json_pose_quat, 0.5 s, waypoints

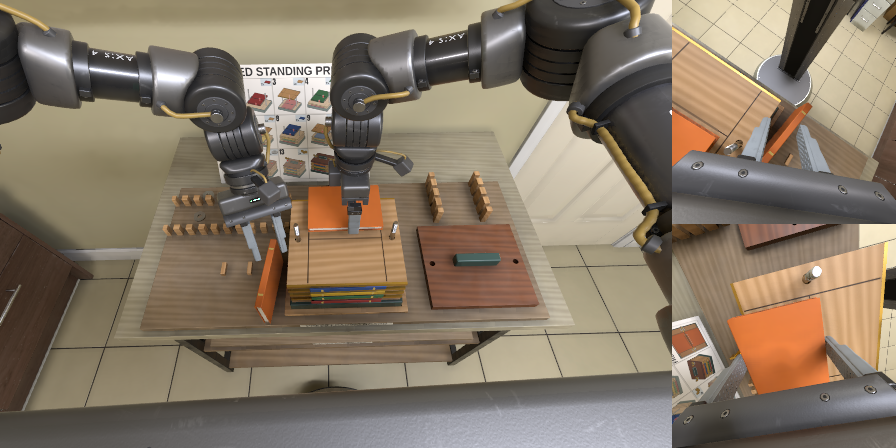R 516 -58 182, -1 0 -100, -100 3 0, 105. L 415 100 198, -48 -13 -87, -34 94 4, 38. Base. Camera 121 -4 722, 55 -3 -84, -6 -100 0
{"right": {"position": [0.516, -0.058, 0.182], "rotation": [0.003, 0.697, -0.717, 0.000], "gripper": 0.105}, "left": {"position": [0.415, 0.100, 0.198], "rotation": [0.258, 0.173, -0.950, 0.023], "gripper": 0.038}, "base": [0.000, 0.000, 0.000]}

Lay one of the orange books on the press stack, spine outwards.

{"right": {"position": [0.516, -0.058, 0.183], "gripper": 0.094}, "left": {"position": [0.402, 0.120, 0.160], "rotation": [0.158, -0.076, -0.984, -0.013]}}
